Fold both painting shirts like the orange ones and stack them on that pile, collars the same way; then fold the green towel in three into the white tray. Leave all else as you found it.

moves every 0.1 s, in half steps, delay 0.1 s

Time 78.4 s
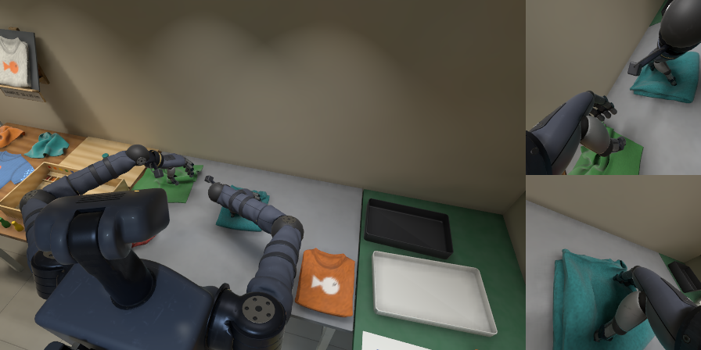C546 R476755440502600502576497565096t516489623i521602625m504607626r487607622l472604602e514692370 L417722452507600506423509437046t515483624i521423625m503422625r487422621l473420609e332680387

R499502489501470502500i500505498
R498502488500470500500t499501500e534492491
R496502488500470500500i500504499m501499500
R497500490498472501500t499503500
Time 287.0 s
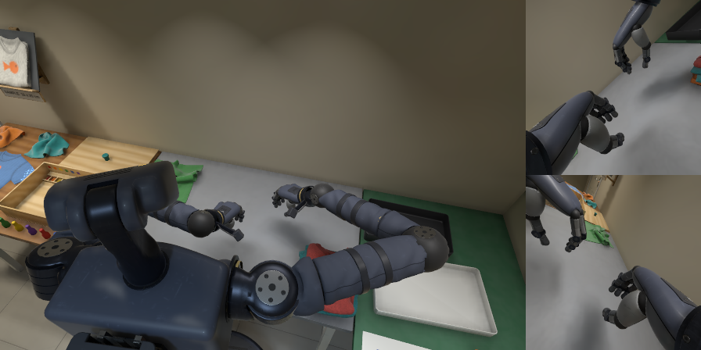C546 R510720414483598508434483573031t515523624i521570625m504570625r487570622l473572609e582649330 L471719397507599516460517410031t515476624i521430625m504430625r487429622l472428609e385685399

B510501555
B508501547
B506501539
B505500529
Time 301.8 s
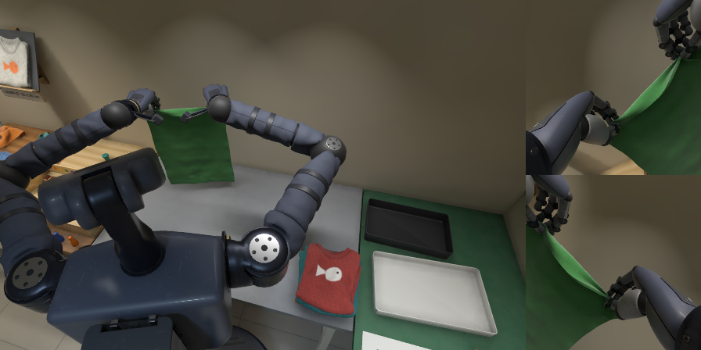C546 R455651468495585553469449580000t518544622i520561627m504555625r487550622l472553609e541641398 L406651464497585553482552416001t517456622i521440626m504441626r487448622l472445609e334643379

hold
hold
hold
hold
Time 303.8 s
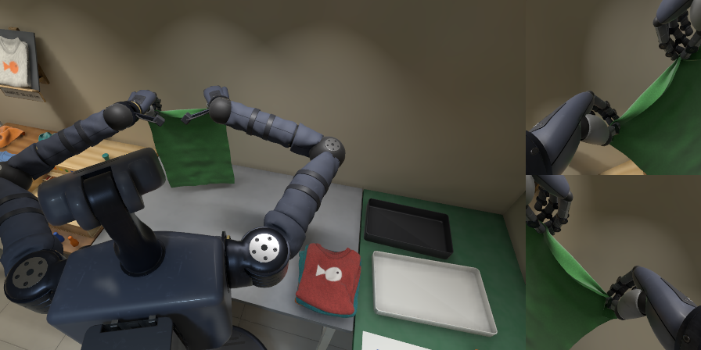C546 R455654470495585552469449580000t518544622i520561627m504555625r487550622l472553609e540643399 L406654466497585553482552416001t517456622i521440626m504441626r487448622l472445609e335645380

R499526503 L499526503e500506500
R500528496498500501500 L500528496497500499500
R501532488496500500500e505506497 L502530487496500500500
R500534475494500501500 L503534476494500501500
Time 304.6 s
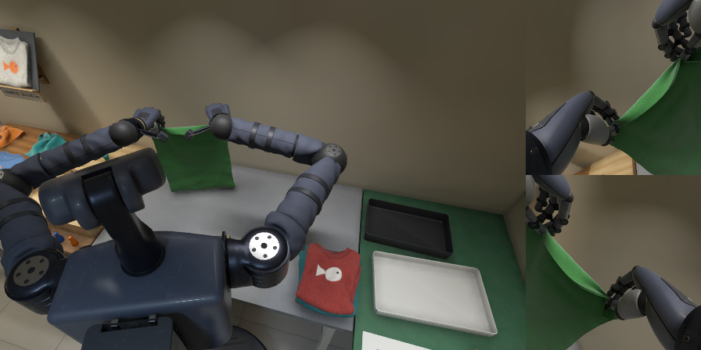C546 R455668464495588548470453583000t518543622i520561627m504555625r487550622l472553609e543649398 L407668460497588548482547413001t517456622i521440626m504441625r487448622l472445609e332650378

R503544458490500498500 L504544457490500498500
R502546456488500499500 L504548457488500499500
R503546453488500499500e511508492 L503548455488500499500e491510491
R503548453488498499500 L504548452488500499500
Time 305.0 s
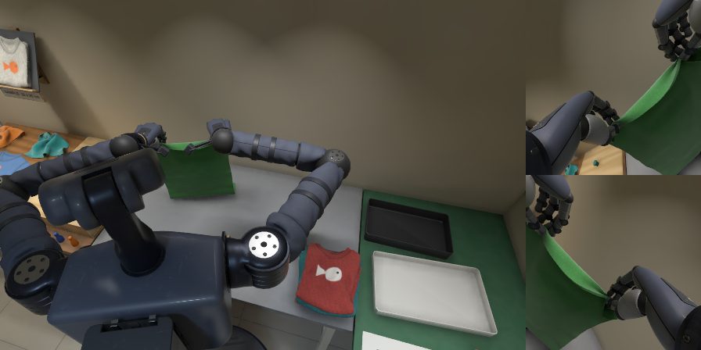C546 R456678454496591541469460586000t518543623i520560627m504555625r487550622l472553609e545652396 L408678450498591541483540410001t517457622i521441626m504441625r487448622l472445609e330654376

R503548453488500499500 L504546452488500499500
R503550453487500498500t500516493 L504550452488500499500
R503550453487500498500 L505550454488500499500
R503550453488500499500 L503548455487500500500
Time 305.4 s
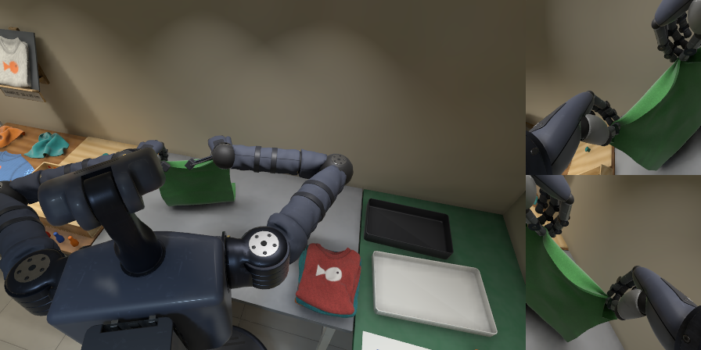C546 R457689443496594533469468589000t518543623i520560627m504555625r487550622l472553609e547656395 L409689439498594533483533407001t517457622i521441626m504441625r487448622l472445609e328658374

R503550453488500499500 L503548455487500500500e494516494
R503548453488500499500 L504550452488500499500e494512494
R503548455487500498500e503512496 L505550454488500499500e494518494
R503548458487500498500e503512496 L503548458488500499500e496524493
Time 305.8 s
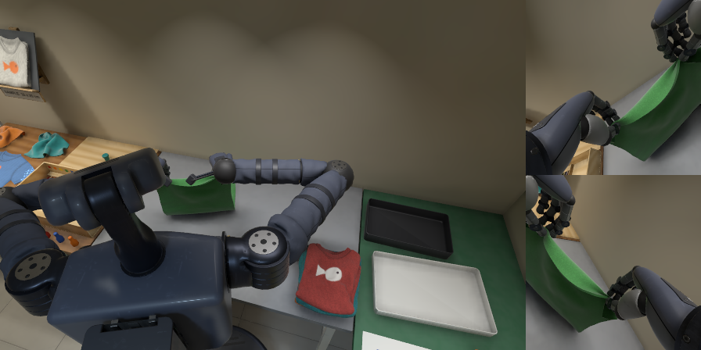C546 R458700433497597525469476592000t518543623i520560627m504555625r487550622l472553609e548661393 L410701429499597525483524404001t517457622i521441626m504441625r487448622l472445609e327662373

R501546459488500499500e503516496 L503546458488500499500e496520493
R503546458488500499500 L503546458488500499500
R504544460488500499500 L504544460488500499500t501486494
R503542462490500498500 L505542461488500499500
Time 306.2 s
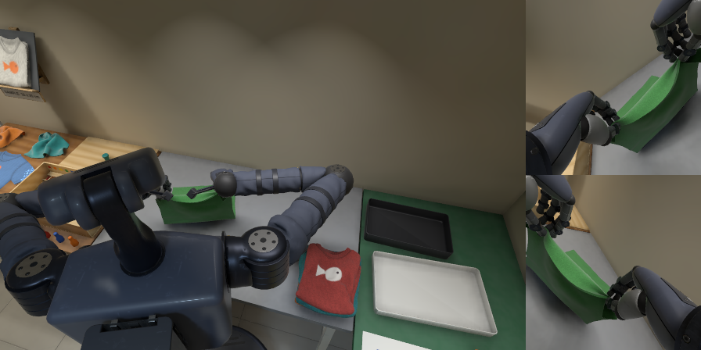C546 R458711423498599516469484594000t517543623i520560627m504555625r487550622l472553609e549664392 L410711419500599516484516403001t517457622i521441626m504441625r487448622l472445609e326666371

R502540465490500498500m500495498 L504540464490500498500
R500538466491500500500 L503538467491500500500
R501536468491500500500l500499500 L502536470491500500500
R502534470493500499500t500517493 L503532471493500499500
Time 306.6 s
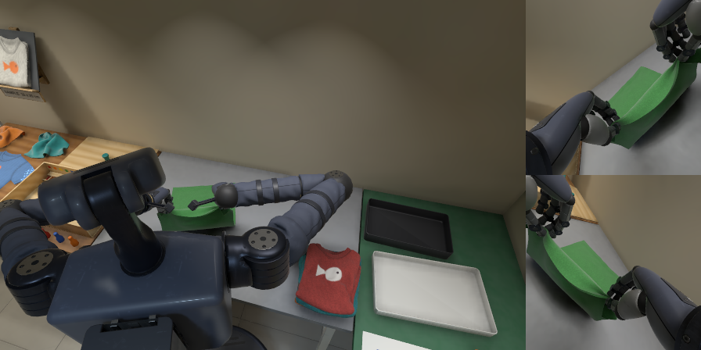C546 R459720415498600509468491595000t517543623i520560627m504554625r487550622l472553609e549669391 L411720411500600509484508402001t517457622i521441626m504441625r487448622l472445609e326672370

R501532472493500499500 L503532471493500499500
R500528475493498499500e499510498 L502528474493500499500e501510497
R501526477493498499500i500483494e499508498 L503526476493500499500e501508497
R500524479496500500500e499510498 L502524478e501510497
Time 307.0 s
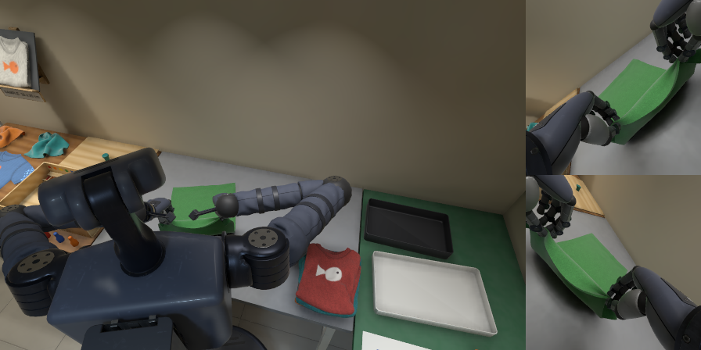C546 R459727408499600503468497595000t517543623i520560627m504554625r487550622l472552609e549673390 L412727404501600503484503401001t517457622i521441626m504441625r487448622l472445609e327675369

R501520481496500500500 L502522483496500500500
R501512488r500499500 L502512490
R501504497
hold
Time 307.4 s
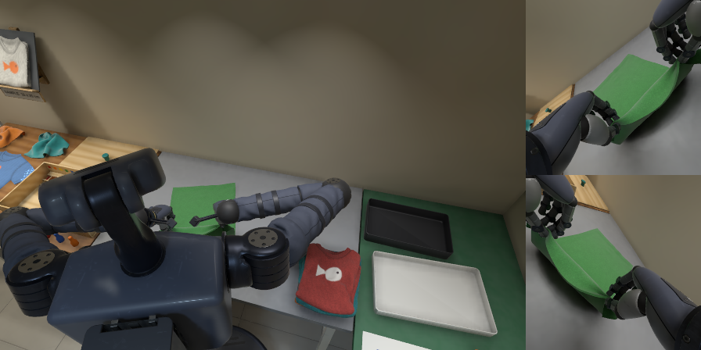C546 R460731404499600500468500595000t518542623i522559627m504554625r487550622l472552609e549675390 L412732401501600500484500401001t517457622i521441626m504441625r487448622l472445609e327677368

hold
hold
hold
R498498501
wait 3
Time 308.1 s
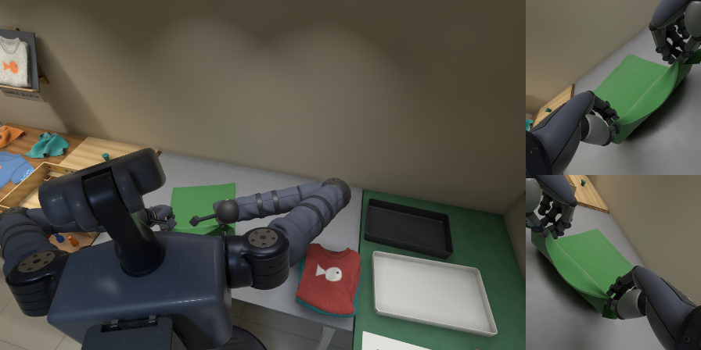C546 R459731405499600500468500595000t518542623i522559627m504554625r487549622l472552609e549675390 L412732401501600500484500401001t517457622i521441626m504441625r487448622l472445609e327677368

hold
R499500507498500501500 L499500507497500499500
R497500515496500500500 L499500514496500500500
R497500520493500499500 L499500519496500500500
R496500522493500499500 L501500522493500499500
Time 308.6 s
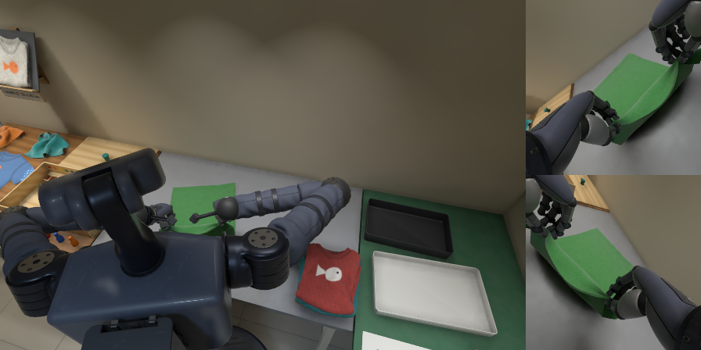C546 R459731407499600497468502595000t518542623i522559627m504554625r487549622l472552609e548674390 L412732402501600498484498401001t517457622i521441626m504441625r487448622l472445609e327676369

R497500524493500499500 L500500525491500500500
R495500525493500499500 L499500528491500500500
R495500530491500500500 L498500530490500498500
R494500532488500499500 L496500531490500498500
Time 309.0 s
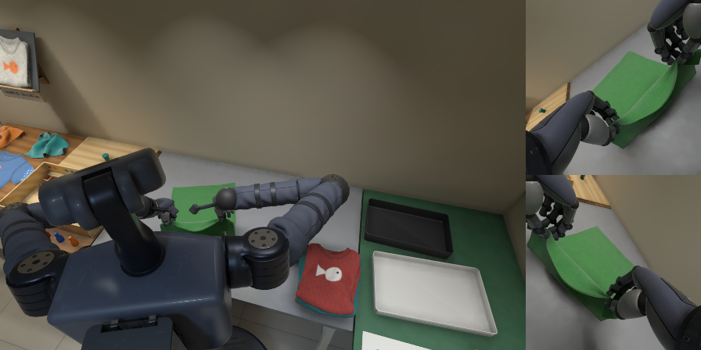C546 R458732412500600491468508594000t518542623i522559627m504554625r487549622l472552609e547673392 L412732408501600491484491402001t517457622i521441626m504442625r487448622l472445609e328675370

R495504534488500499500 L497504533489500497500
R496510536488500499500 L499508537487500498500
R495512537486500499500e487490514 L499512537487500500500m500506498
R495514537486500499500t500518492 L499516537487500500500
